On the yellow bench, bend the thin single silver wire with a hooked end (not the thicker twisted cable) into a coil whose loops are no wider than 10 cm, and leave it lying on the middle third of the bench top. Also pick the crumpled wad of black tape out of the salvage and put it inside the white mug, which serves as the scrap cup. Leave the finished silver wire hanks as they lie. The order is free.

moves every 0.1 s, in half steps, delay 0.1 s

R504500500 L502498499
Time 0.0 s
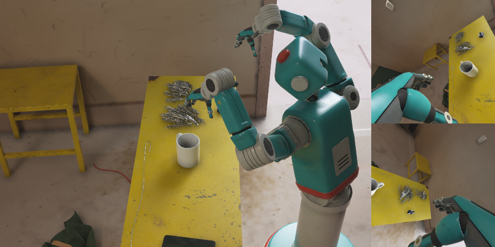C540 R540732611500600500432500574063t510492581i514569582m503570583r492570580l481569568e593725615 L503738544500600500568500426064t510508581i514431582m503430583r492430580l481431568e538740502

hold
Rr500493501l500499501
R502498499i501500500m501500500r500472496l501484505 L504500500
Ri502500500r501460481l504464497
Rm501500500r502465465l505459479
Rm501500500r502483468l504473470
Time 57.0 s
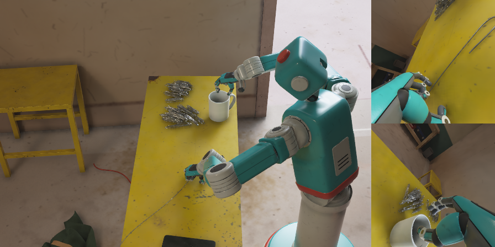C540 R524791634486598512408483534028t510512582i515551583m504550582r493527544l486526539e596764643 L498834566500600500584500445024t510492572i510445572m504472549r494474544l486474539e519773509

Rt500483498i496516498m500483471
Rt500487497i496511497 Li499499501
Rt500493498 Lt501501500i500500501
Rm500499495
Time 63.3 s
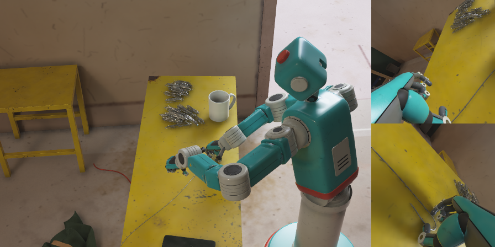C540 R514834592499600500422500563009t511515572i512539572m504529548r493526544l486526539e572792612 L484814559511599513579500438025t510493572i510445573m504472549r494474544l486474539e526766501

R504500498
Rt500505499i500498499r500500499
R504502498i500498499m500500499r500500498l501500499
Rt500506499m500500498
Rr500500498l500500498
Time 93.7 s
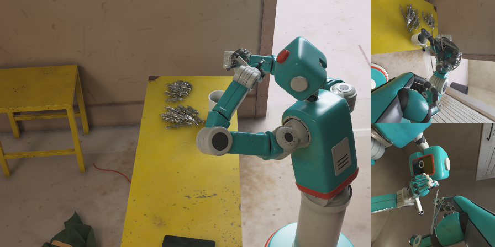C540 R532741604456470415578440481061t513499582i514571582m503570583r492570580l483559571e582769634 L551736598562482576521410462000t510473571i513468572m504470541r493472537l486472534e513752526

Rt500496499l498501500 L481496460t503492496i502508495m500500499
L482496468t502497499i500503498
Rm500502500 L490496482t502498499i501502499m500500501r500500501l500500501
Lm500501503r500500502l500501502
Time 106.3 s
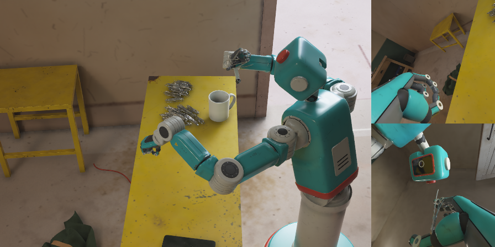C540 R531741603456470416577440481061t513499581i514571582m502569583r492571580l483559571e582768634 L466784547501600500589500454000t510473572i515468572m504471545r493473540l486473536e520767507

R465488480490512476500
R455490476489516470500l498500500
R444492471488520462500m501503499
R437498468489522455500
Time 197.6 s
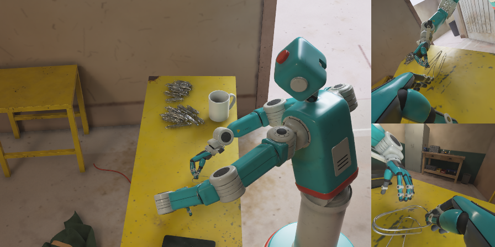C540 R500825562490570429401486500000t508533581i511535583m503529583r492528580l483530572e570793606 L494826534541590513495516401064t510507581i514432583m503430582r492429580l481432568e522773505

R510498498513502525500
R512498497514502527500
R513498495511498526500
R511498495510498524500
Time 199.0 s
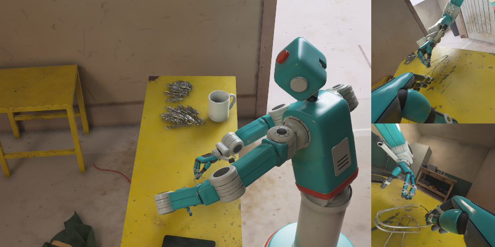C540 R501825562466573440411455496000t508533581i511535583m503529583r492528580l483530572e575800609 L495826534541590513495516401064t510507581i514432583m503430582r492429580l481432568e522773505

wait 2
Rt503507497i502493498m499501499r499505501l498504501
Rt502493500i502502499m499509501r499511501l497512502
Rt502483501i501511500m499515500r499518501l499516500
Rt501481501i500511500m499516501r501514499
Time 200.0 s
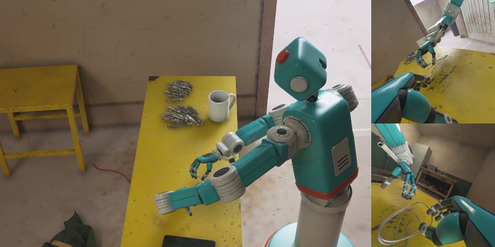C540 R501825562466573440411455496019t511516581i514542582m503548583r492547580l482548572e576801609 L495826534541590513495516401064t510507581i514432583m503430582r492429580l481432568e522773505

Ri501509501
Rt499505500i500498500m500498499r500494500l500494500
Rt501523495i499486497m500495498
Rt500505501i499497500m499500500r500501500l500501499
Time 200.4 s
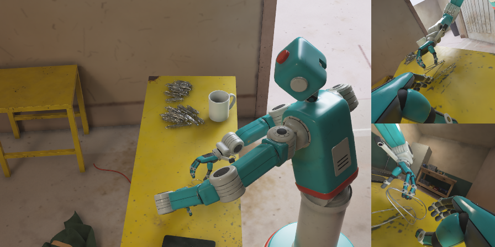C540 R501825562466573440411455496026t510511581i514548583m503546582r492545581l482546573e576801609 L495826534541590513495516401064t510507581i514432583m503430582r492429580l481432568e522773505

Rt500505500i500497500m500498500r500497500l500498499
Rt499493502i500506501m500503501r500504500l500505500
R502496499
R501496497l500504500
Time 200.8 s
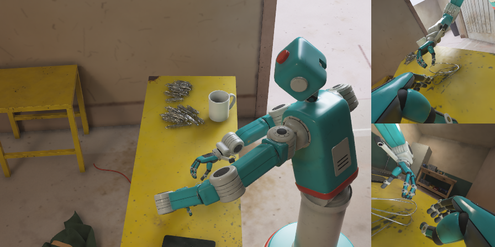C540 R501825562466573440411455496017t510518581i514544582m503546582r492544581l482546572e576801609 L495826534541590513495516401064t510507581i514432583m503430582r492429580l481432568e522773505

R499494498r500502500
R499494498
R499494498
R499494498
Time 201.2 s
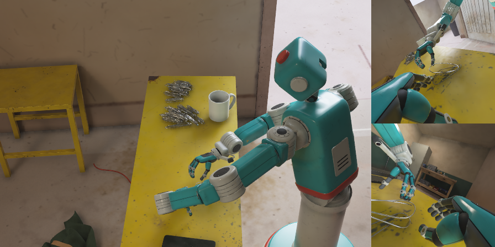C540 R500825562466573440411455496021t510515582i514546582m503547583r492547581l482549572e575799608 L495826534541590513495516401064t510507581i514432583m503430582r492429580l481432568e522773505

R499492498
R500488500
R504482498
R506478498
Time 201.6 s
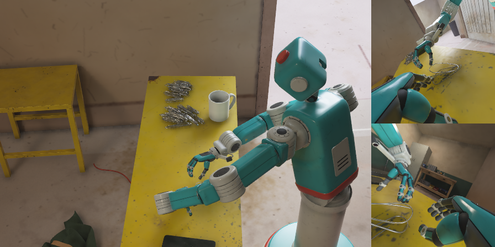C540 R499823562466573440411455496021t510515582i514546582m503547583r492547581l482549572e573798608 L494826534541590513495516401064t510507581i514432583m503430582r492429580l481432568e522773505

R505470502
R507464506
R510460509
R514460512e500482526
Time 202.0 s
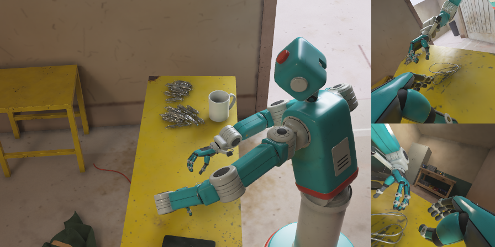C540 R499817563466573440411455496021t510515582i514546582m503547583r492547581l482549572e574797610 L495826534541590513495516401064t510507581i514432583m503430582r492429580l481432568e522773505

R512474508
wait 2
R504498498
hold
L504492500501500502500
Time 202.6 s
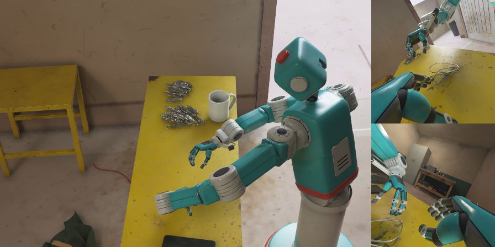C540 R500813564466573440411455496021t510515582i514546582m503547583r492547581l482549572e574795614 L495826534541590513495516401064t510507581i514432583m503430582r492429580l481432568e522773505

L506486500502498506500
L508478499505494513500
L511472500507490517500
L517474504509488520500
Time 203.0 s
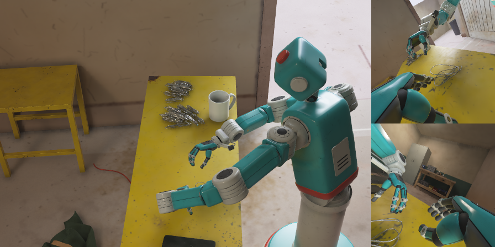C540 R500813564466573440411455496021t510515582i514546582m503547583r492547581l482549572e574795614 L495823534535592516497518402064t510507581i514432583m503430582r492429580l481432568e527772500

L523482508510486524500
L529492512511486526500
L535502516513484525500
L536506517513486525500
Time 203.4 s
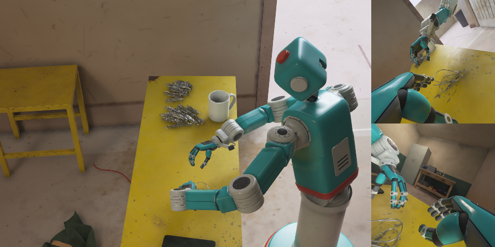C540 R500813564466573440411455496021t510515582i514546582m503547583r492547581l482549572e574795614 L498820536520595524502524403064t510507581i514432583m503430582r492429580l481432568e535772494

L531506517509488522500
L525506513508490518500
L520506511506492515500
L514504507504494509500
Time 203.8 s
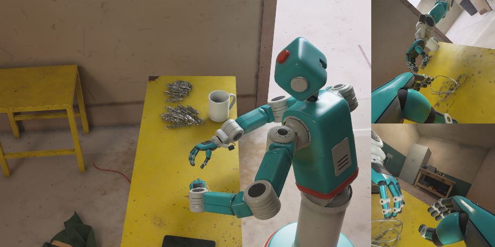C540 R500813564466573440411455496021t510515582i514546582m503547583r492547581l482549572e574795614 L504822540500595532507532406064t510507581i514432583m503430582r492429580l481432568e546773489

hold
hold
hold
Lt504499501i501497499
Lt522485501i501492497m500495500r500498500
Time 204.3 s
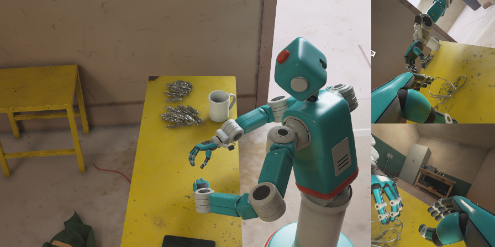C540 R500813564466573440411455496021t510515582i514546582m503547583r492547581l482549572e574795614 L505823541497594533507533406064t510507581i514432583m503430582r492429580l481432568e547774489

Lt537465493i502482490m500484496r499492497l498497498
Lt536447480i503478484m500477492r498484492l496494496
Lt513441469i503480484m500476487r497482489l494490491
Lt491453473i502489489m500486491l494489489
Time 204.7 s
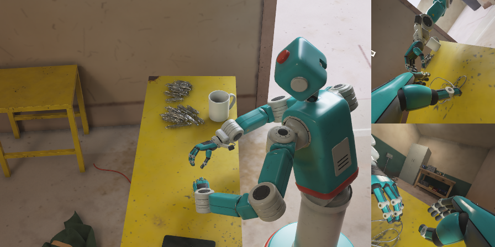C540 R500813564466573440411455496021t510515582i514546582m503547583r492547581l482549572e574795614 L505823541497594533507533406047t551469571i516413572m503411578r491418576l479429566e547774489

Lm500493494r499493495l496493493
Lt490489493m500496496r499494494
Lt495497499l499498498
L503506507504498500500l499499498
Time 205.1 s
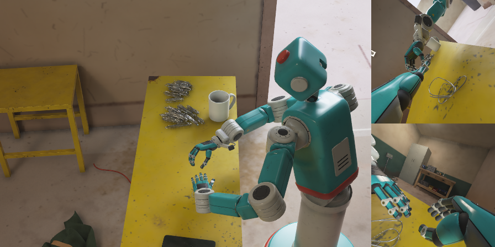C540 R500813564466573440411455496021t510515582i514546582m503547583r492547581l482549572e574795614 L505823541497594533507533406019t539433550i517407566m503401569r489407568l474420558e547774489

L501522519512494502500
L502534521512494502500
L501540513t500500499l500498498e495540509
L502538504
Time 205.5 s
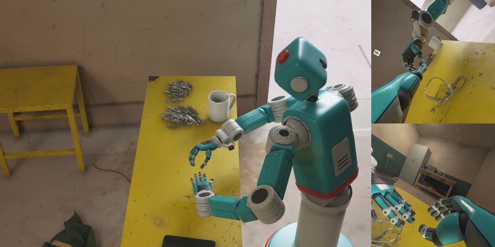C540 R500813564466573440411455496021t510515582i514546582m503547583r492547581l482549572e574795614 L505827544496592539510539408019t537432550i517407566m503399568r488405564l474421558e546778490

L502534499
L502530499l500499498e499532509
L502528499
L503522501t499499500i500500499
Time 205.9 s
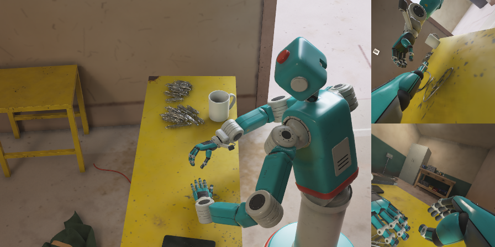C540 R500813564466573440411455496021t510515582i514546582m503547583r492547581l482549572e574795613 L505835544496592539510539409019t537432549i517407566m503399568r488405564l474419556e546784491

L502516499
L502512499t499500500
Ll500499499e502516506
L502502499
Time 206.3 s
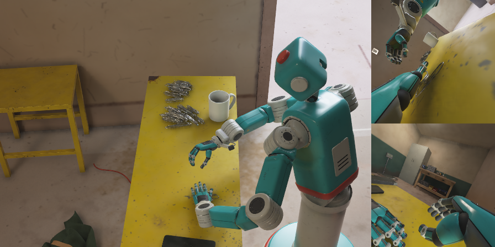C540 R500813564466573440411455496021t510515582i514546582m503547583r492547581l482549572e574795614 L505839544496592539510539409018t536431549i517407567m503399568r488404564l474419557e546788492

Lt501500501i501499498
L503496501i501498497l499499498
L503486501t500500501i501498497
L502474499i501498496
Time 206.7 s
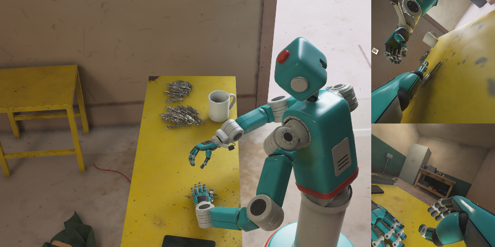C540 R500813564466573440411455496021t510515582i514546582m503547583r492547581l482549572e574795614 L505839544496592539510539409019t537432549i517408567m503399568r488404564l474418556e547789493

L502462499i501498495l500499499
L503452501i500499498
L503444501t500500499i500499498
L502446499i499500500
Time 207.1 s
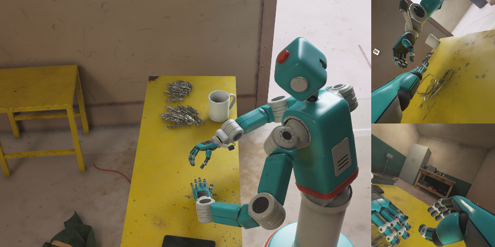C540 R500813564466573440411455496021t510515582i514546582m503547583r492547581l482549572e574795614 L505832544496592539510539409019t536432550i518406564m503399568r488405564l473418556e548785491

L502452499
L502466499
hold
hold
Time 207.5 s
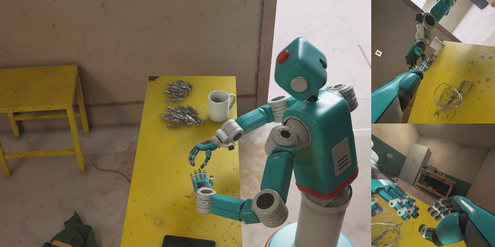C540 R500813564466573440411455496021t510515582i514546582m503547583r492547581l482549572e574795614 L505823544496592539510539409019t536432549i517406564m503399568r488405564l474418555e550781489

hold
R508488518506506498500
R510478539511512495500e509486531
R515466561515520494500e509468548 L503494501
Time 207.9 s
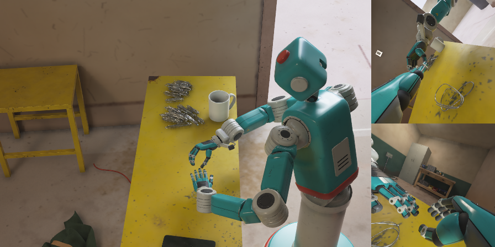C540 R501812566466574442411455497021t510515582i514546582m503547583r492547581l482549572e575795614 L505822544496592539510539409020t536432549i517406564m503399568r488405564l474418555e550780489

R517458575518526492500e512450558 L502490504500498500500
R518448594522532491500e517442560 L498478516496498500500e483478501
R520442609526536489500 L496466532491496499500
R523440616528538488500 L494450552485496500500
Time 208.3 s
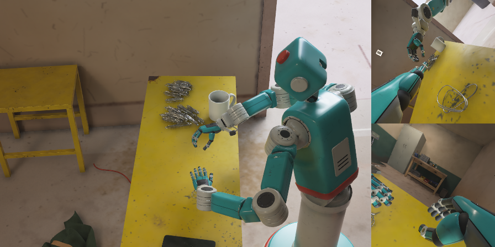C540 R503804582461582459409460507021t510515582i514546582m503547583r492547581l482549572e577787626 L505820545496592538511538408020t536432549i517406564m503399568r488405564l474418555e549779489

R528442616527540486500 L492440569482494499500
R536452615522538486500 L496438588480494498500
R546462613521536487500 L501444606481494495500
R558474612517534489500 L514456620485492495500
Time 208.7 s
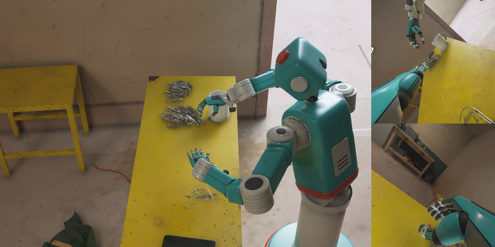C540 R508793607461591486410466526021t510515582i514546582m503547583r492547581l482549572e584775636 L503809559495597525515525404020t536432549i517406564m503399568r488405564l474418555e538767493

R567482613512534488500 L521468628488490498500
R572486613508534488500 L527474632491490499500
R574488612508534488500 L528478634491490499500e413540628
R575490611511532489500 L529482635490490498500
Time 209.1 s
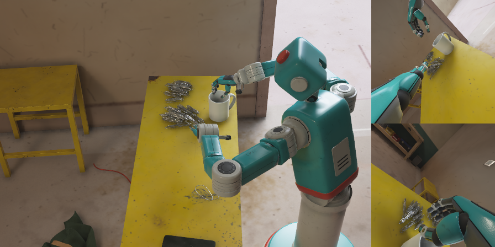C540 R521789631468595503416470545021t510515582i514546582m503547583r492547581l482549572e597770644 L507803585497599515520515403020t536432549i517406564m503399568r488405564l474418555e518770509

R578490608509532490500 L531482635490492498500
R586494600507532491500e566504511 L533482634490494498500
R594496588505530491500 L533484634490494498500
R604502576501526493500 L533488634491494499500
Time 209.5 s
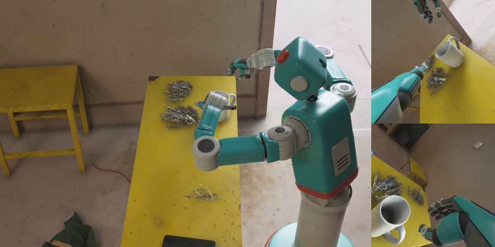C540 R538788654477596515426473562021t510515582i514546582m503547583r492547581l482549572e612768647 L512799613498600507526508404020t536432549i517406564m503399568r488405564l474418555e508774540

R615506566498524494500 L532492628493494499500
R621508560497524497500 L530500611495496498500e553484619
R621508555498524496500 L526508593497496499500
R607508548498522496500 L518512573498498501500
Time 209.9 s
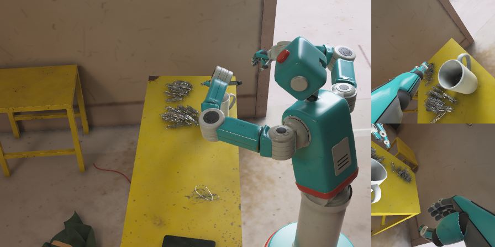C540 R561789670484597518438476574021t510515582i514546582m503547583r492547581l482549572e631769646 L518798639500600501530501405020t536432549i517406564m503399568r488405564l474418555e515772569

R591506542498518496500 L512514554
R572504531497514499500 L505510528
R553502523499510498500 L503504507
R529500512
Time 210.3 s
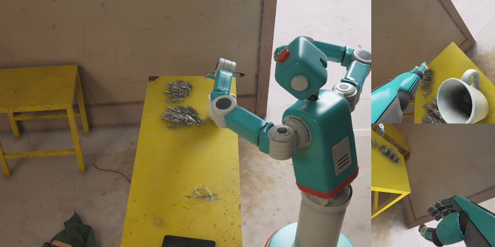C540 R581791679488598518448478582021t510515582i514546582m503547583r492547581l482549572e645769641 L521800651500600500531500405020t536432549i517406564m503399568r488405564l474418555e524771580

R510498502500502500500
hold
L500498496
hold
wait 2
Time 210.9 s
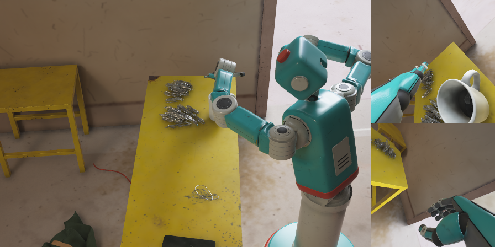C540 R584791681489598518450479584021t510515582i514546582m503547583r492547581l482549572e647769639 L521800652499600500531500405020t536432549i517406564m503399568r488405564l474418555e524771581

R497500497 L499498492
R496500495
hold
hold
R499498498
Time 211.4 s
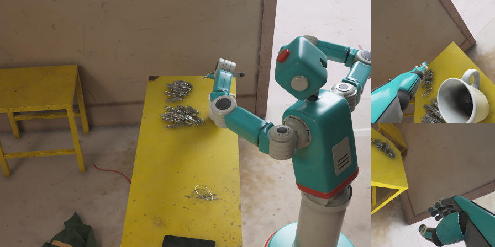C540 R584791681489598518450479584021t510515582i514546582m503547583r492547581l482549572e647769640 L521800651499600500531500405020t536432549i517406564m503399568r488405564l474418555e523771580

Lt503501501i500500501
Lt516514507i499502502m500502501
Lt519537518i498505504m500505502r501502502l501500500
Lt504560526i497506505m500509503r503504503l503500500
Lt475572521m500511502r503504503l505499499
Lt459561506r502505502l505499499
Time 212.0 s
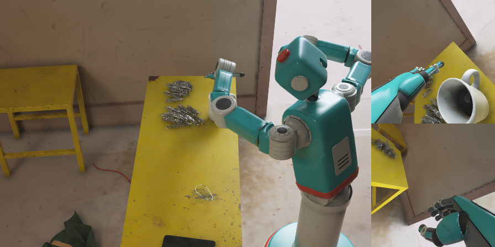C540 R584791681489598518450479584021t510515582i514546582m503547583r492547581l482549572e647769640 L521800651499600500531500405045t555462565i515410568m503404570r489406566l475418555e523771580

Lt464537496i499501501l503499499
Lt478518492
Lt491507495
Lt498503497
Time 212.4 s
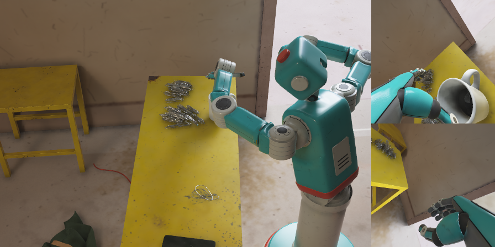C540 R584791681489598518450479584021t510515582i514546582m503547583r492547581l482549572e647769640 L521800651499600500531500405064t514521573i514412570m503412571r491411568l479417554e523771580

L500500496t499499500i500503503m500503502r501503503l501502502
L500504496t499497502i500503502m500502501
L502508495t499499501i500503502m500502502
L502516495501502497500t500497502i500503502m500501501
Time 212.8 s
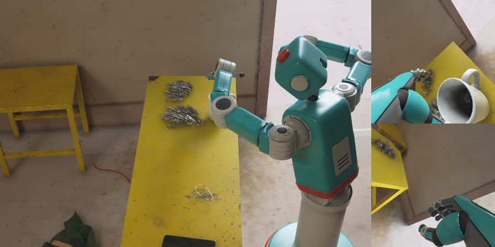C540 R584791681489598518450479584021t510515582i514546582m503547583r492547581l482549572e647769640 L521800651499600500531500405064t510523571i514414572m503414572r492413570l480419556e523771580

L502526495t500493504i500505502m500503501
L502534495500500500500t500499500i500501500m500501500
L503536497t500502499i500498499l500501501
L503534497
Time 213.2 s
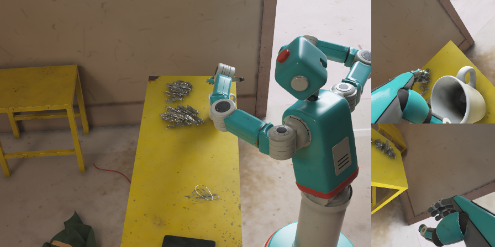C540 R584791681489598518450479584021t510515582i514546582m503547583r492547581l482549572e647769640 L521806651500600500530500405064t510518574i514419574m503416573r492414571l480419556e523774580

L502530495
L502522495
L500516496
L501510497
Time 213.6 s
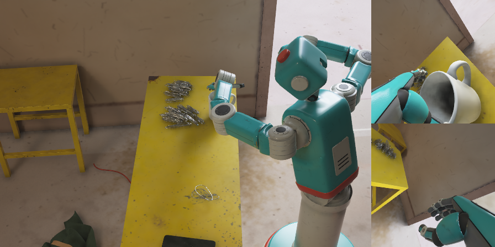C540 R584791681489598518450479584021t510515582i514546582m503547583r492547581l482549572e647769640 L522813651500600500530500405064t510522572i514415572m503416573r492414571l480420557e524778579

hold
Lt499500500
hold
hold
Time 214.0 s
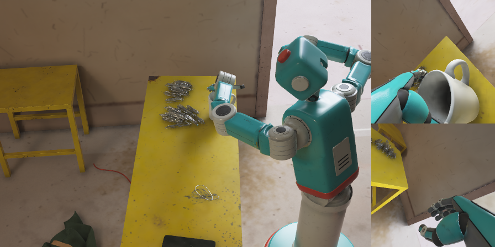C540 R584791681489598518450479584021t510515582i514546582m503547583r492547581l482549572e647769640 L522813651500600500530500405064t510523572i514415572m503416573r492414571l480420557e524778580

L500500496i500513508m500511508r500513508l501507507
L500498496
Li500513508m500512507r500513508l501508508
Lt500494504i500501500m500499498r500503501l501503503
Lt500492505i500502500
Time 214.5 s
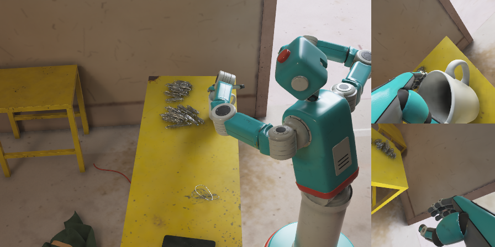C540 R584791681489598518450479584021t510515582i514546582m503547583r492547581l482549572e647769640 L522813651500600500530500405064t510523572i514423578m503426581r492427579l481426564e524778579

Li500505501
L500502496t499497501i500506502
Lt499500500i500507502
Li499507502
Li499507502
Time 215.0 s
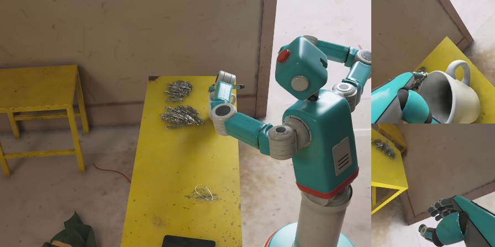C540 R584791681489598518450479584021t510515582i514546582m503547583r492547581l482549572e647769640 L522813651500600500530500405064t511517576i514421578m503422577r492426578l482428565e524778579

Li500507502
Li500507502
Lt499500500i500507502
Li499507502
Li499507502
Li500507502
Li500507502
Lt498500499i500507502
Li499507502
Li499507502
L500500496t499501500i499507502
Lt499502499i500508502
L500498496
L500494496
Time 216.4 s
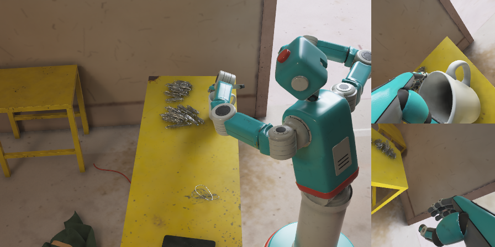C540 R584791681489598518450479584021t510515582i514546582m503547583r492547581l482549572e647769640 L522813651500600500530500405064t511518575i514424579m503422577r492426578l482428565e524778579

L500490496t499494503i500506502m500504503r500504502l500504502
L500488496t500494503i499504502
L500486496t501493504m500504502l500503502
L500486496t501493503i499505502m500503501
